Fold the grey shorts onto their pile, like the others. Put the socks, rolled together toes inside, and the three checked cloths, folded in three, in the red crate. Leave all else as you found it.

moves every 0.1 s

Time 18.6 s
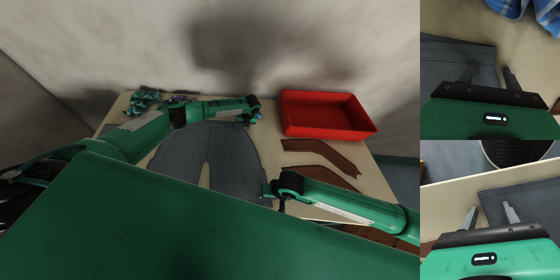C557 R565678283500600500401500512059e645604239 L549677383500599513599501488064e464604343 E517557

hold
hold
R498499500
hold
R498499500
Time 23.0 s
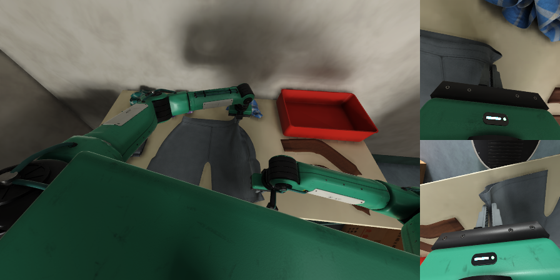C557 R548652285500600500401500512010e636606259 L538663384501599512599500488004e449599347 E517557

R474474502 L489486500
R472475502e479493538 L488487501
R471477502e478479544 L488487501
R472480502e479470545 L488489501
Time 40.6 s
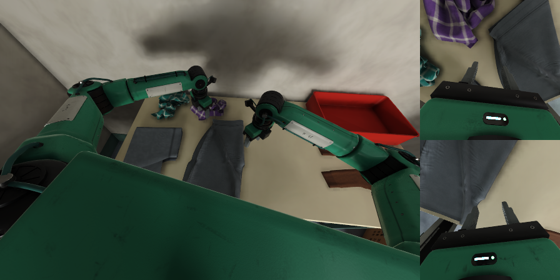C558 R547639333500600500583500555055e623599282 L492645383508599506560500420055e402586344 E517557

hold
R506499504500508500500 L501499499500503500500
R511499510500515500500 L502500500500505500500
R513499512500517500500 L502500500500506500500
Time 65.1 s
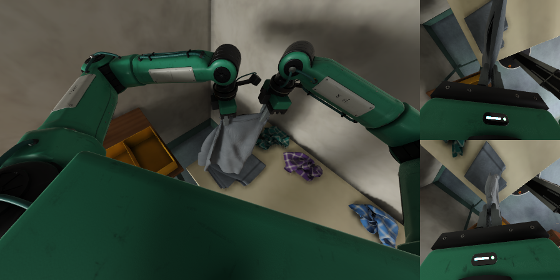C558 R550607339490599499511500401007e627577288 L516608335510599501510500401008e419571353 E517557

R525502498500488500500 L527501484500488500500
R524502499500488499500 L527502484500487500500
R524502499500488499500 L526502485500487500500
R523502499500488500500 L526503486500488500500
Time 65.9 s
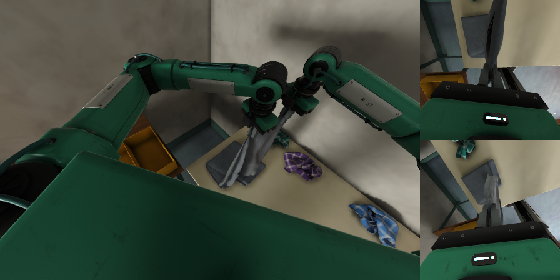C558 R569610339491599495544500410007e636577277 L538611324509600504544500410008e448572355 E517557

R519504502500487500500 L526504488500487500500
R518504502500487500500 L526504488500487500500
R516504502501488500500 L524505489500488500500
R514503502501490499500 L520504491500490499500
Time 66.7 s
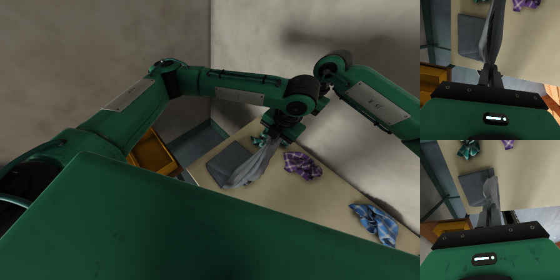C558 R580614341492599493566500425007e639577272 L554614318507599507566501425008e466574351 E517557

hold
hold
hold
hold
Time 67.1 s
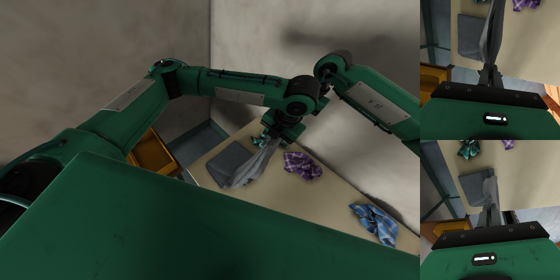C558 R580614341492599493566500425007e640577272 L554614318507599507566500425008e466574351 E517557

hold
hold
hold
hold
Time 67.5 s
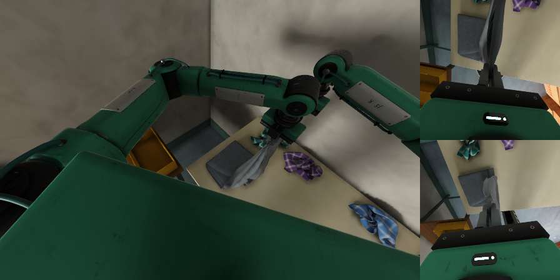C558 R580614341492599493566500425007e640577272 L554614318507599507566500425008e466574351 E517557

hold
hold
hold
hold
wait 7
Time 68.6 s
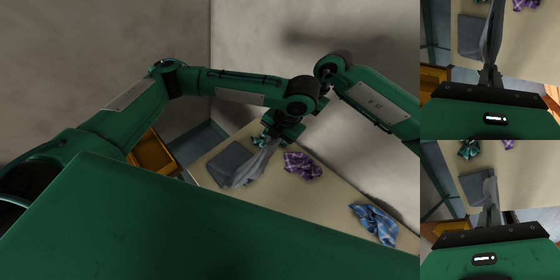C558 R580614341492599493566500425007e640577272 L554614318507599507566500425008e466574351 E517557

R497498501 L496498501
R495498504 L494499503
R491499508 L490499507
R487500512 L487500511
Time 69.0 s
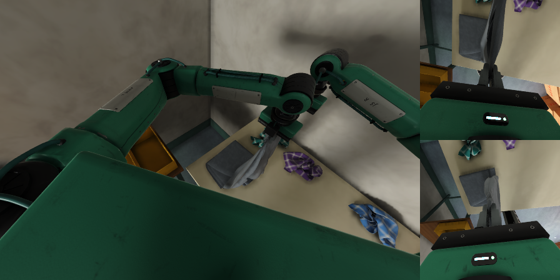C557 R578614344492599493566500425007e638577274 L552614321507599507566501425008e464574352 E517557

R485500515 L485501514
R484501517 L484502515
R484503516 L483503515
R485503515 L484504514
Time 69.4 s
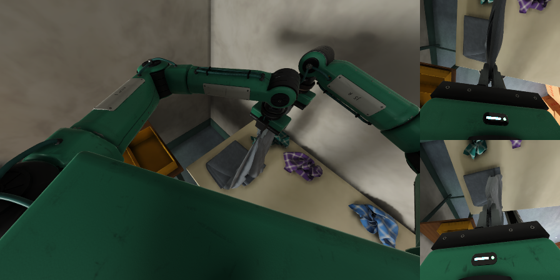C558 R574615350492599493566500425007e633578280 L548615327507599507566500425008e457575353 E517557

R486504514 L485506514
R486506513 L486507513
R487509513 L486509512
R487511513 L486511512e483503501
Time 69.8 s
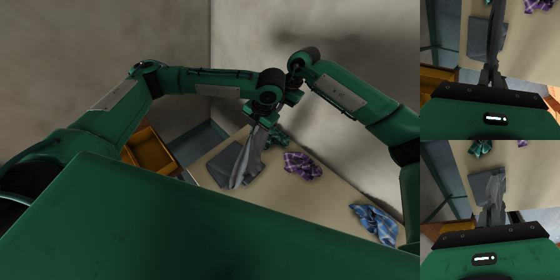C558 R568619357492599493566500425007e628579286 L542619334507600507566500425008e450576354 E517557

R488513512 L487514511
R488514511 L487515511
R489515510 L487516510
R489516510 L487517510
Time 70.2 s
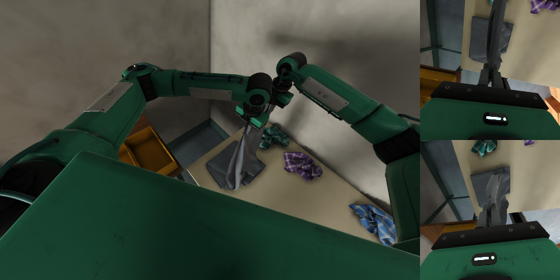C558 R564626362492599493565500424007e623581290 L537626339507600507566500425008e444579354 E517557

R488516511 L488517510
R489516511 L488517510
R489515511 L487516511
R489514510 L487516511
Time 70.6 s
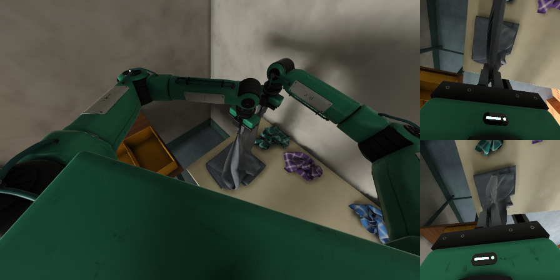C558 R559634367492599493565500424007e617584294 L533633344507600507566500425008e438582353 E517557

R489514510 L487515510
R489514510 L488515510
R489513511 L488515511
R490514511 L488515510
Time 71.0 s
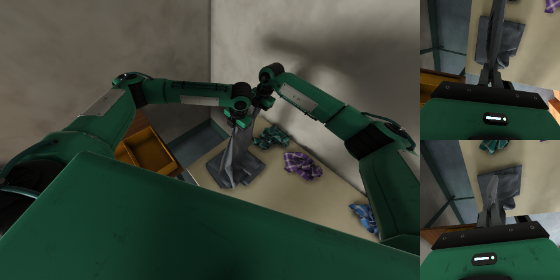C558 R555639371492599493565500424007e611587297 L529639349507600507566500424008e433585352 E517557

R489514510 L488515510
R489514510 L488515510
R490514510 L488515510e490503498
R490514510 L488515510e490502498
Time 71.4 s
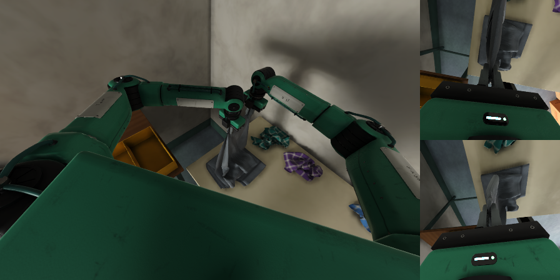C558 R550647377492599493565500424007e604589300 L524647354507600507566500425008e428587351 E517557

R490514510 L488515510
R490514509 L488515510
R490515509 L488516510
R490515509 L488516510
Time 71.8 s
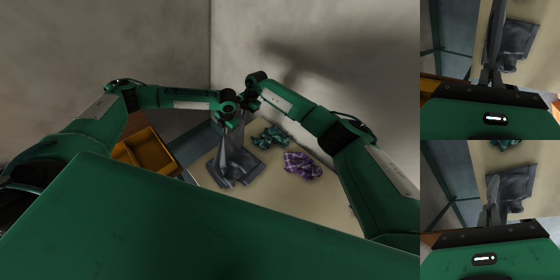C558 R546654382492599493565500424007e596591303 L520654359507600506566500424008e424589350 E517557

R490514510 L489516510
R491514510 L489515510
R492513508 L490514508
R493511506 L491512507
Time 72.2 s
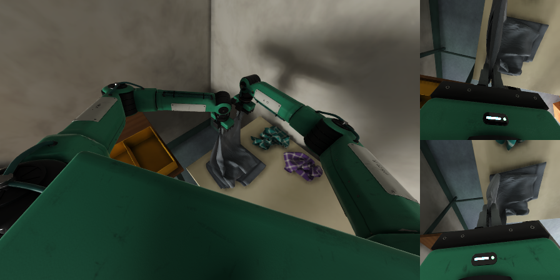C558 R542661386492599493565500424007e588593306 L516661363507600506566500424008e421592348 E517557

R495506504 L494508504
R498503502 L496504502
R500501500
hold
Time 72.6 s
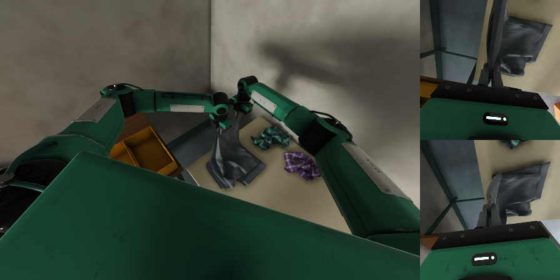C558 R541663388492599493565500424007e584594307 L515662365507600506565500424008e420593348 E517557

hold
L500499498
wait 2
R501500498 L500501498
R502504498 L501505497
R503509497 L502510496501500501500
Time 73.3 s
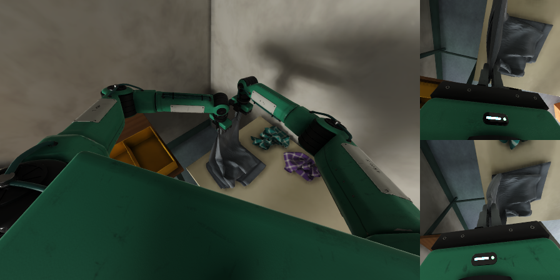C558 R541664388492599494565500424007e584594307 L515664365507600507565500424008e420593347 E517557

R504514495501499501500 L502514495
R505517494 L503517494501499501500
R506518493502500501500 L505519493501499501500e510508499
R507518492502501501500 L506520491502500501500e512508499
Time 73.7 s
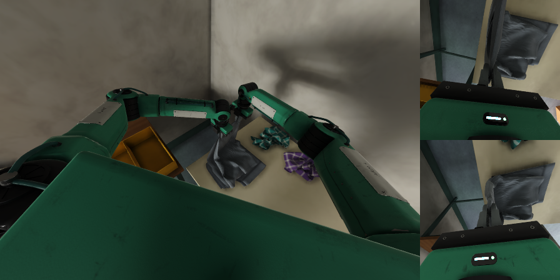C558 R542671386491599495566502425007e585598305 L516671363506599508566502425008e423596347 E517557

R508518491502500502500 L506519491502500502500
R508517490502500502500 L507517489502499502500
R509517489502500502500 L508516489502499502500
R510515488503500502500 L509516487502500502500
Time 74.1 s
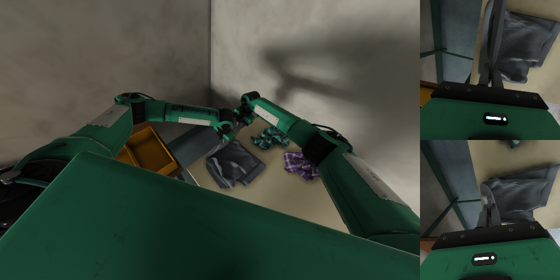C558 R545679382489599498565506424007e590603301 L519679360504599511566506425008e428601346 E517557

R511514487503500502500 L510516487503500503500
R512514486503500502500 L511515486503500503500
R512514486502500503500 L511515485502499502500
R512514486502501503500 L511515485502499502500
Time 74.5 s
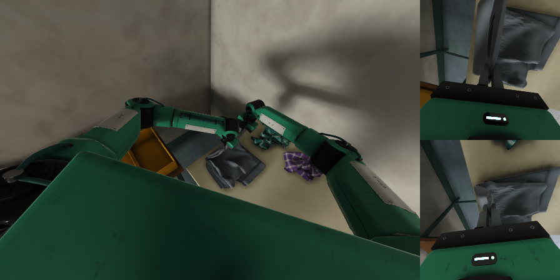C558 R550686377485599502565511425007e597607295 L524686355500599515566511426008e434605344 E517557

R512513486503501502500 L511514485503500502500
R512513486503500502500 L510513485503500503500
R512512486502500502500 L511513485503499503500
R512512486502500503500 L511513486e520507496
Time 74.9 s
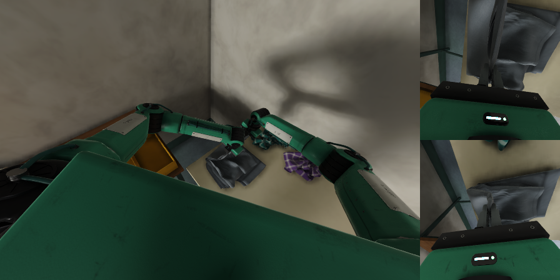C558 R555692372483598505564515424007e604611289 L529692349497598519566516427008e442610342 E517557

R511512487503500503500 L510513486502500502500
R512512486503500502500 L510512486503500503500
R512511486503501502500 L511512484503500503500
R512510486503501503500 L511511484503499503500
